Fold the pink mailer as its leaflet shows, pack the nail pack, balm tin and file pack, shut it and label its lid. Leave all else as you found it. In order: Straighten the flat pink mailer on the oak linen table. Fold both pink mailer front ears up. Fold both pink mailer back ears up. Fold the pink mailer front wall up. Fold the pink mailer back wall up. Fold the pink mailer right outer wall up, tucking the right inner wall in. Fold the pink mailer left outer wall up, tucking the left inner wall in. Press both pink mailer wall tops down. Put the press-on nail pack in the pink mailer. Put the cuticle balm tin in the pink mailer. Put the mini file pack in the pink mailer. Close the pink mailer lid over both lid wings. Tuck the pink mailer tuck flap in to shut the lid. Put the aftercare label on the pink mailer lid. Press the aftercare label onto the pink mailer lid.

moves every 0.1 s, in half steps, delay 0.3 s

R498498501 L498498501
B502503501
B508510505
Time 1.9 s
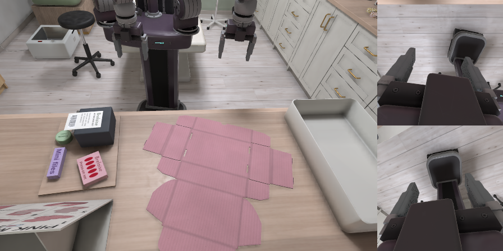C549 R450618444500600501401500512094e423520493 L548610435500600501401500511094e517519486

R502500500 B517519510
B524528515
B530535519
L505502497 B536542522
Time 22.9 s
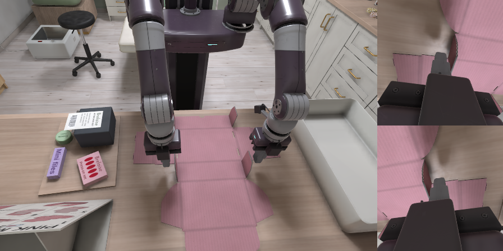C549 R489643337506600500400506494000e475545393 L560644342495600500400495494000e560546399

R499498522489502504500 L490494537497512501500
R499498541481502507500 L475490574494528504500
R500496557479502503500 L452486595489550506500
R500498562477502496540 L433486599488566508540
R502502563479502493540 L422492594488574508540
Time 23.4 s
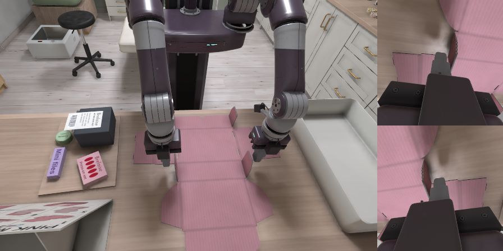C549 R489644338504600498400504494000e475542394 L559644345495600500400495497000e559542400

R504506559481502493540 L415496589488576508540
R506508558479500493520 L414500588488578508540
R510508560480500491500e510482518 L414504591488578508540
R512508560480502491500e514488508 L417508594487576509514
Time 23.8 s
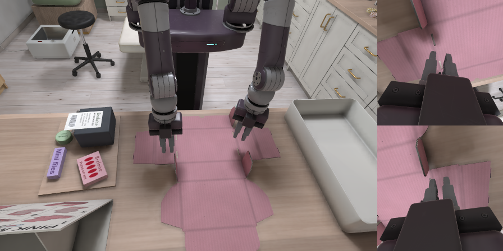C549 R490644351505598481400504495030e476531402 L547641366488599494409491541033e554528410

R513510559481502489500e513498510 L423510592487576509500e483504532
R511510547481500489500 L441510576487576509500
R509506533480498491500 L459506556487572509500
R505504518487500494500e504510500 L477502531492546507500e501518536
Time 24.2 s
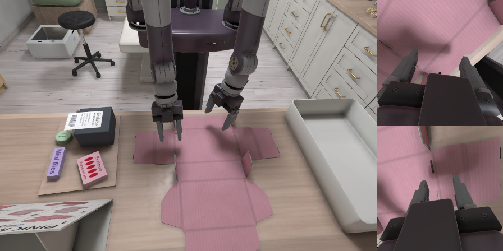C549 R491646364510593466401509495050e478526406 L529642385479598494447494585084e546524421

hold
L498498504
R499498502
R498500510 L498504499
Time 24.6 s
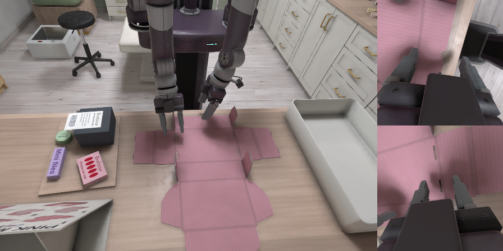C549 R493647371515587454401514494050e480528408 L520644397471596497493500600084e544526428

R498506543501498498500 L493522490
R496514575500498496500 L489540482
R495514579500500496500 L492540483
R493512563500500496460 L499530488
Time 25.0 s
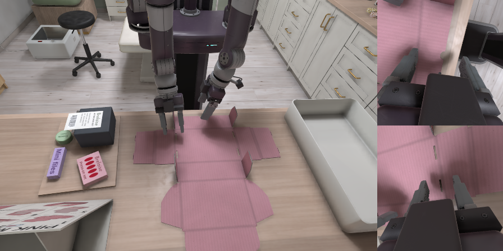C549 R493648372516587454401515494050e480528408 L520645397471596498493500600084e544527429

R496506538501500498460 L501516494
R498502514500500500464
R501500503500500500500 L500498500
R500500500502500501500
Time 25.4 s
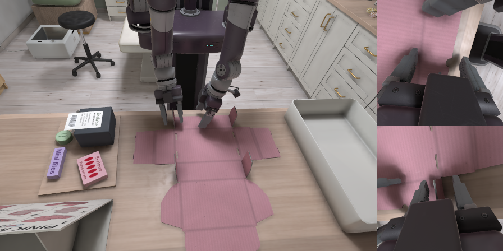C549 R492650386518587454402517493036e482531410 L518653394471596499493500600084e542535424

R501498498513500506500
R502496495525498512500 L500500500
R504494491540498518500
R503492488549496522500 L498500499
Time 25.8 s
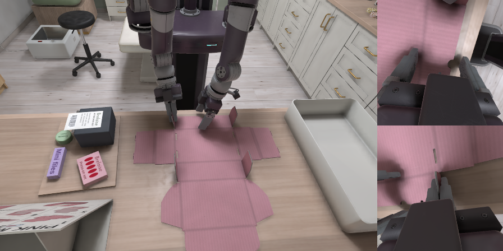C549 R492651388518587454402517494007e483531410 L518653393471596498493500600084e542535423

R504490486557494524500 L493500497
R502492486560494523500 L485498493498500499489
R500492487560498512500 L480498491492500498500
R497494488560506499500 L478498490485500500471
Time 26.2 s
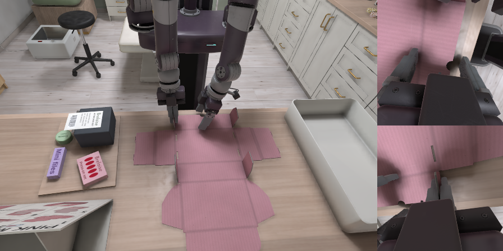C549 R493650386508598480400507495007e483525410 L518654393471596498493500600084e542536423

R498498490552510493500 L483498490480500500500
R500500491538510493500 L488498492481500498477
R500502496521506498500 L495498496487500499500
hold
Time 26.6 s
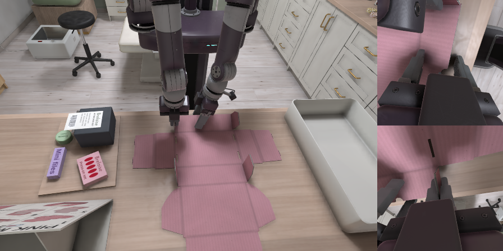C549 R493648383500597524400501495007e482531402 L514654391471595492493506600055e540536425

hold
R501506498500504500539
hold
hold
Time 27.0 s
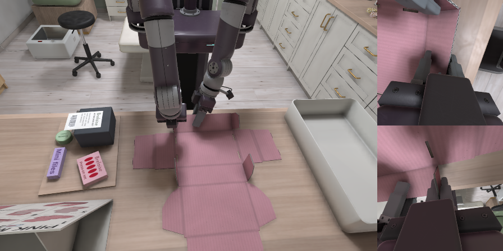C549 R493647382504591541400505498007e479538397 L513653389472594482493517598035e540537431

R501498503
R500492500497500501514
R502468481486496498500
R503446460476490495520
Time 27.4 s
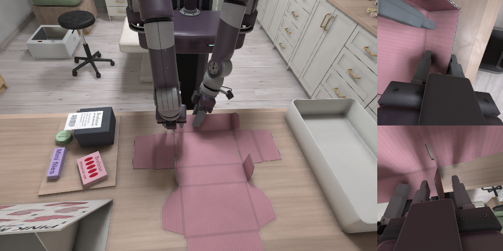C549 R493648381505591541400505500046e479539396 L513653389472594482493516598036e540538431

R503446451479472493500 L500502500
R503458446485452493500 L500498496502500501490
R503468435488432492500 L501496487
R504472425486418492500 L503494484
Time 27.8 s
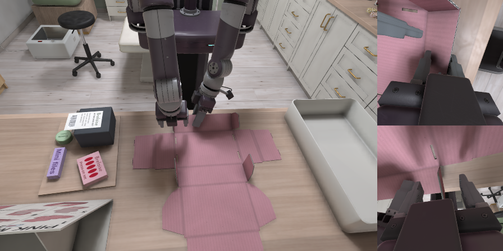C549 R493642377505595532400506496080e479532399 L513653389472594482493517598036e540538431

R504480418484412491500 L501498487503502499490
R505488417483410490500 L501496489503502499490
R506498415483410490500 L500500496506500501490
R506508419483410490500 L501502498508500502490
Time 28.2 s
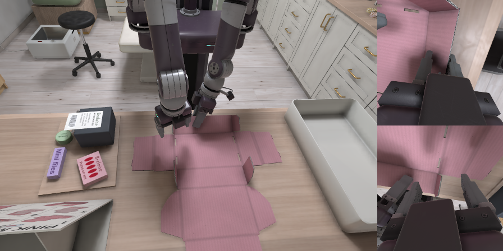C549 R494634363498598522415510449080e480532399 L513652386472594482493517598031e540537429

R505526432483410490500 L500504500513500501490
R502536448484418491500 L500506500519500502490
R500526471490450493500 L500510500522500501490
R501510489495482498500 L499516502522502501500
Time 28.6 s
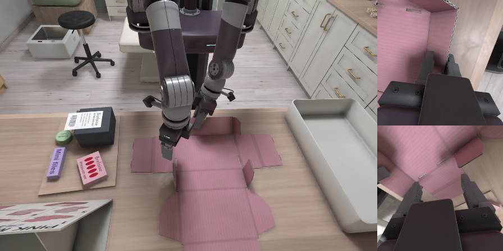C549 R495634345496600508467507406080e481539396 L513651384472594483493515599026e540536427

L500520504515500500500
R502500501 L500522504510500502500
L500524504
hold
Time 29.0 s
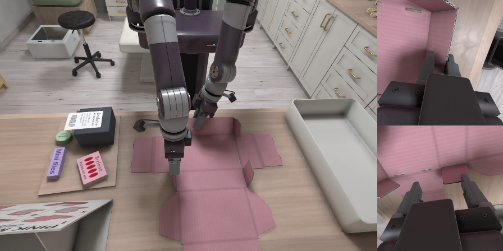C549 R495639337500600500507500400080e480544393 L513650384472596494493504600026e539534420

hold
hold
hold
hold
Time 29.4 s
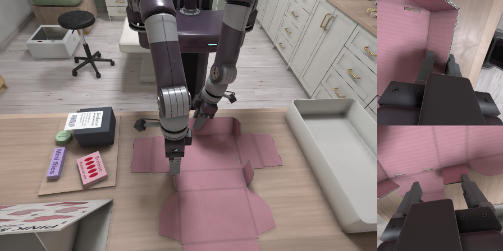C549 R495639338500600499507499400080e480544394 L513650384471596495493503600028e539535419

R500502496
R501502494
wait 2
R522492506 L501512503
R545486516e511490505 L500502504e497498488
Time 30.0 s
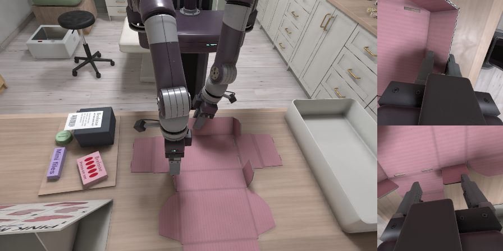C549 R495639337500600499506499400080e480544393 L513650384471596495493503600028e539535419

R562498524e534490511 L499498513
R567518531 L499500526504502500490
R559540534 L498502539504500500490
R547556528 L497504540504500500490
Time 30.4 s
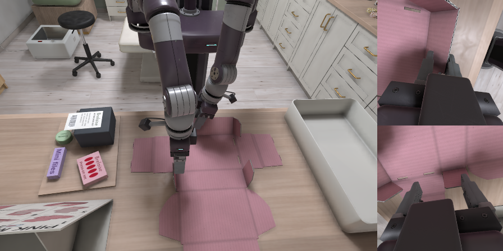C549 R500638338500600500506500400080e482543395 L513650383471596496493502600027e539534419

R530558516 L495504535504500500490
R515554507 L496508527504500500490
R503540503
R499526502 L500510513506502501500
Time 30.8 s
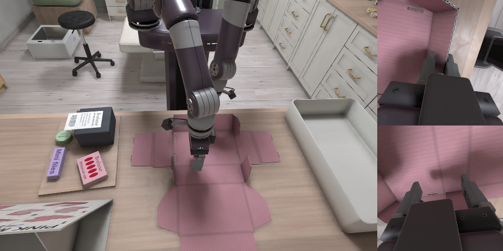C549 R513645344499600500506500400080e491547396 L513649389471596496493502600023e539532421

R499518502
R499516502
hold
L499510511
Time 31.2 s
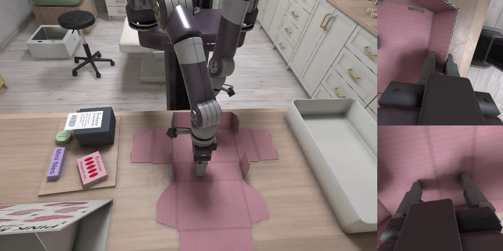C549 R515655345499600500506500400080e492554395 L512649391472596495493503600022e538531423

hold
R499508502498500499500
hold
L499508511508500502510
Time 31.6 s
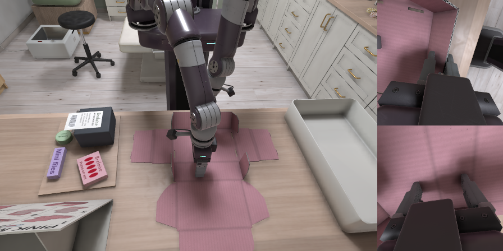C549 R515656345500600500507500400080e492556395 L512649391472596495493504600022e538531423

L498502504508502502504
L498496495508506502500
L500492487
L500492480
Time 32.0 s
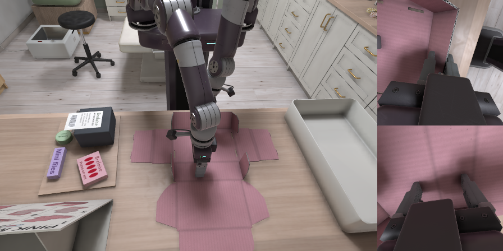C549 R515656345500600501507501400080e492556395 L512649391471596495493503600022e539531423

L501494474
L501494470500500500500
L502504472
L501514478
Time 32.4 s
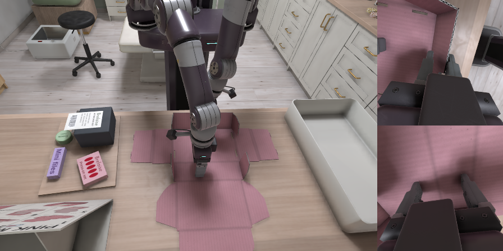C549 R515656345500600500507500400080e492556395 L512647387471596499495500600027e539531420

L501524489
L500532500
L500528509
L499518511
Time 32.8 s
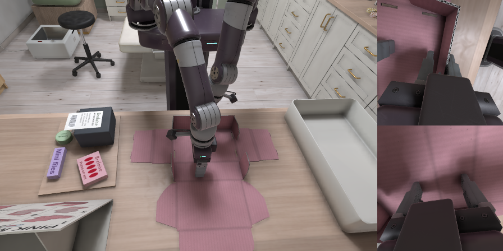C549 R515656345500600501507501400080e492556395 L512649383471596499495500600027e539533417

L499508506
hold
L500500500
L500500500500500500474
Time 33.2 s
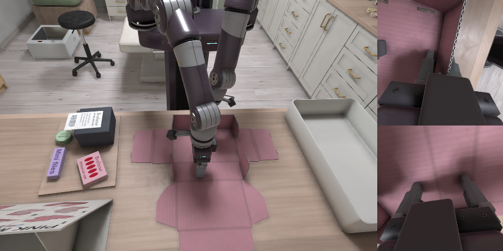C549 R515656345500600501507501400080e492556395 L512654384471596499495500600027e538537416

hold
hold
hold
R497502501
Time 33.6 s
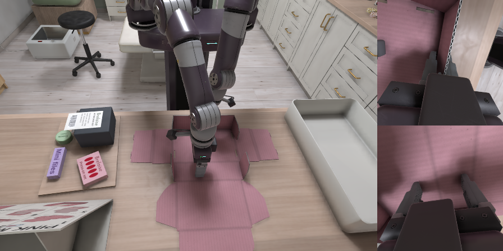C549 R515656345500600501507501400080e492556395 L512654384471596498495501600008e538538416

R493482497 L499502506
R484454491 L498504508
R472434485498502499500 L500508509
R457430483 L500510509
R443442480
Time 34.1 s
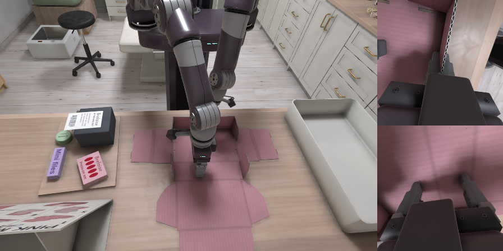C549 R514655345500600500507500400080e492554395 L512654384471596498495501600007e538538417

R432458480502502501500
R432480484
R443494489499502502500
R466500498
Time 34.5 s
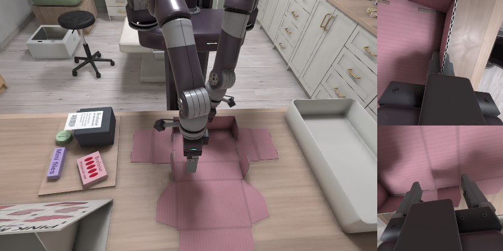C549 R503640340501600500506500400080e483543394 L512654384471596497495502600008e538538417

R488500501
hold
hold
hold
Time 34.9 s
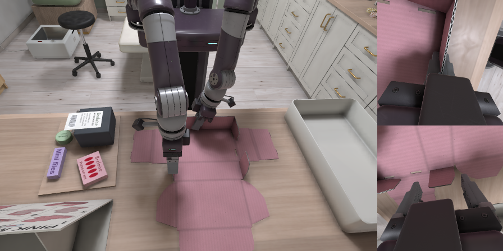C549 R493639338500600500504500400080e479542394 L512654384471596497495502600008e539538417

hold
R500498504
R500496504
hold
hold
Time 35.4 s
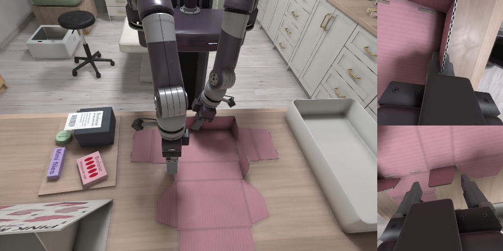C549 R493639338500600500504500400080e479542394 L512654384471596497495502600008e538538417

hold
R500534500
R500564500500502500500
R501550507
R500516515
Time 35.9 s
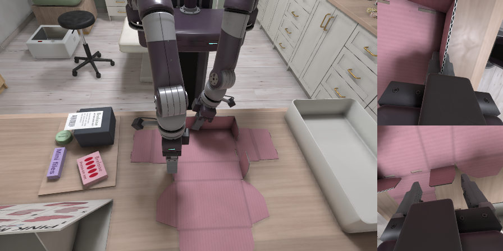C549 R494639339500600500504500400080e479541394 L512654384471596497495502600008e538538417

R500494520
R499482522
R499478526
R498476528 L499510506
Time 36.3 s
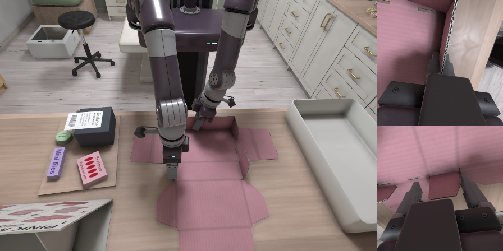C549 R494648340500600500504500400080e480547392 L512654384471596497495501600007e538538417

R498478534
R498480539
R497484545
R496490553
